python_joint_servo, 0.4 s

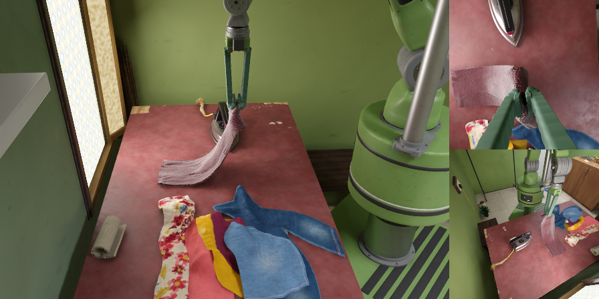R joints -32 23 105 0 51 77, 519 279 1044, 1 0 -100, -71 -71 -1, 3. Torso joints 20. Camera -276 1202 1638, 57 -62 -54, -74 -67 -1
arm.servo_j([-0.556, 0.407, 1.837, -0.001, 0.891, 1.342])
arm.gripper.move(0.003)
torso.move(0.020)

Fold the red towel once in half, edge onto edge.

arm.servo_j([-0.563, 0.361, 1.648, 0.000, 1.129, 1.349])
arm.gripper.move(0.000)
